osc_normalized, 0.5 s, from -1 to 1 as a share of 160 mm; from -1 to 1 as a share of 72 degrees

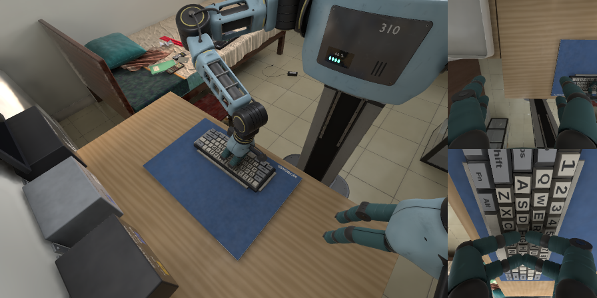R 389 -178 35, 0 -26 -97, 100 0 0, 5, tips 19 -10 110, 19 11 110, -19 6 108, -19 -6 108. L 524 212 296, 0 0 -100, 0 -100 0, 112, tips 19 66 131, 19 -66 131, -19 -66 131, -19 66 131. Base. Camera 682 110 606, -40 -47 -79, -68 73 -9

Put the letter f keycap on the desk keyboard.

[0.000, 0.001, -0.005, 0.000, 0.000, 0.000, 0.83, 0.000, -0.053, 0.024, 0.000, 0.065, 0.032, 0.000, 0.039, 0.014, 0.000, -0.044, 0.016, 0.000, 0.000, 0.000, 0.000, 0.000, 0.000, -1.00, 0.000, 0.000, 0.000, 0.000, 0.000, 0.000, 0.000, 0.000, 0.000, 0.000, 0.000, 0.000, 0.000, 0.000, 0.000]
